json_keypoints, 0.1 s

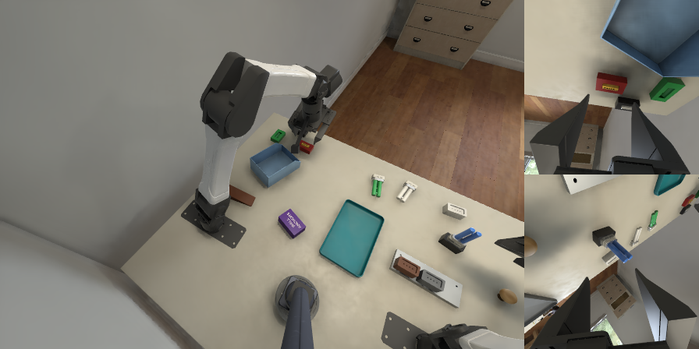R 310 -368 119, 61 45 -65, -7 85 52, 75. L 455 190 64, 39 0 -92, 5 100 2, 70. Camera -98 37 635, 49 29 -82, 51 -86 0
{"right": {"points": [236.4, -421.6, 197.5, 313.4, -408.6, 94.7, 306.8, -327.6, 143.8]}, "left": {"points": [408.1, 190.2, 174.2, 457.7, 235.3, 64.9, 452.9, 145.1, 62.8]}}

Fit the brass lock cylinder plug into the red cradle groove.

{"left": {"points": [399.1, 188.0, 209.0, 451.0, 234.3, 100.3, 445.4, 139.5, 98.7]}}
